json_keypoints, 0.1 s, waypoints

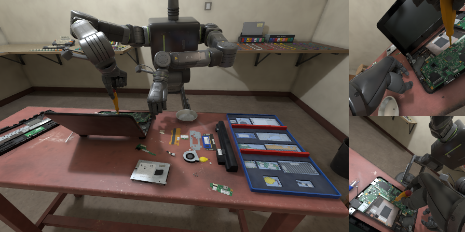R 490 -319 141, -6 -10 -99, -99 16 4, 7, tips 15 31 124, 15 61 126, 7 45 63, -10 43 56, -22 41 51. L 521 -161 44, 0 0 -100, -94 34 0, 9, tips 15 -30 125, 15 -64 126, 6 -43 75, -10 -40 66, -21 -39 60. Base. Camera 1098 -164 399, -83 12 -54, 16 99 -2
{"right": {"points": [496.7, -307.6, 259.8, 503.5, -321.3, 140.0, 476.5, -317.1, 141.0], "thumb": [14.8, 30.7, 124.1], "index": [15.4, 61.0, 125.8], "middle": [6.7, 45.1, 62.8], "ring": [-10.0, 43.2, 55.9], "little": [-22.0, 41.5, 51.3]}, "left": {"points": [520.9, -161.2, 163.8, 507.2, -155.9, 43.8, 534.7, -165.8, 43.8], "thumb": [15.4, -29.6, 124.7], "index": [15.0, -64.3, 125.8], "middle": [6.3, -43.4, 74.7], "ring": [-9.7, -40.2, 66.4], "little": [-20.8, -39.2, 59.7]}, "base": [0.0, 0.0, 0.000]}

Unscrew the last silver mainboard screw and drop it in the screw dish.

{"right": {"points": [497.1, -307.3, 262.3, 499.8, -320.4, 142.6, 480.1, -316.6, 143.4], "thumb": [16.0, 40.4, 122.1], "index": [16.9, 50.9, 123.1], "middle": [6.6, 45.1, 63.2], "ring": [-10.2, 42.5, 56.5], "little": [-21.6, 41.5, 51.3]}, "left": {"points": [521.5, -160.1, 163.7, 507.0, -156.2, 43.8, 534.6, -166.1, 43.7], "thumb": [15.4, -29.2, 124.3], "index": [15.6, -64.6, 125.9], "middle": [6.1, -43.5, 74.2], "ring": [-9.8, -39.5, 65.8], "little": [-21.1, -39.2, 58.0]}, "base": [0.1, 0.4, 0.001]}
